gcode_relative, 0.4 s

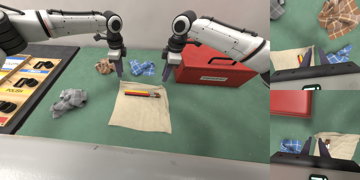R 525 -120 880, -1 0 -100, -100 4 1, 31. L 544 135 868, 0 0 -100, 100 -2 0, 30. Base. Head 6 54. Camera 142 7 1267, 58 6 -81, 10 -99 0

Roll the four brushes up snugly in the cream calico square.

T1 G91 G1 X2.1 Y-0.9 Z-27.6 A0.0 B0.0 C0.9 S31.0
T2 G91 G1 X0.1 Y-0.8 Z-19.3
